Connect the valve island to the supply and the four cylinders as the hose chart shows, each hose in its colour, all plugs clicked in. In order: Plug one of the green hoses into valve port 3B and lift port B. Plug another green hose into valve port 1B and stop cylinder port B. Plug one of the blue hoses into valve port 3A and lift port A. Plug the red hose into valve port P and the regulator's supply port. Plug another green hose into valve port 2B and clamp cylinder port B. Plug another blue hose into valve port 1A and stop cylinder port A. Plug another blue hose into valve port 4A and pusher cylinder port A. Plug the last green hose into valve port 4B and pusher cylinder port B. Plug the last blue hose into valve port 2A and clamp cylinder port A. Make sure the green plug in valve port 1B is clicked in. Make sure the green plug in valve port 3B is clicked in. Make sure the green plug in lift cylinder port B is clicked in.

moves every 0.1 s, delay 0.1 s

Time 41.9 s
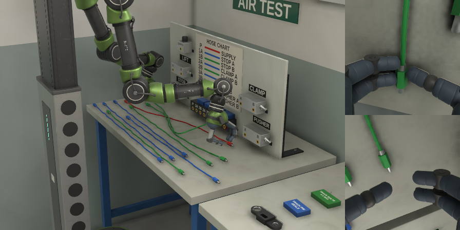C521 R553717728534594500585469544024t500479629i512520631m488520631e463658730 L464735920508599514415514449009t500514629i512489631m488486631e423651857

hold
hold
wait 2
L498498499
L498496499
hold
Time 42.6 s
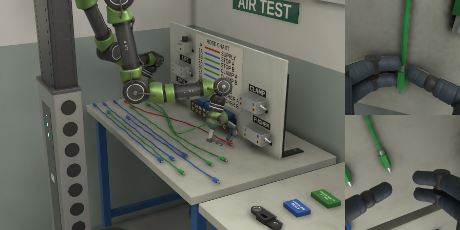C521 R553717728534594500585469544024t500479629i512520631m488520631e463658730 L463735920508599514415514449007t500513628i512489630m488487631e422651857

L499497499
hold
hold
hold
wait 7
L499493500
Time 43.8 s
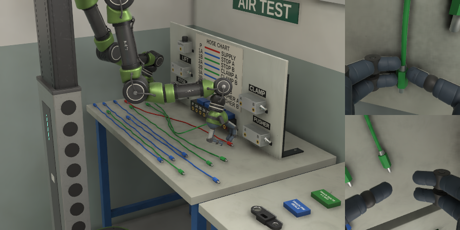C521 R553717728534594500585469544024t500479629i512520631m488520631e463658730 L463734919508599514415514448007t500513628i512489630m488488631e422651856

L499487499
L498478498500501499500
L498472496500504498500
L497465494501509494500
L496462492503514491500
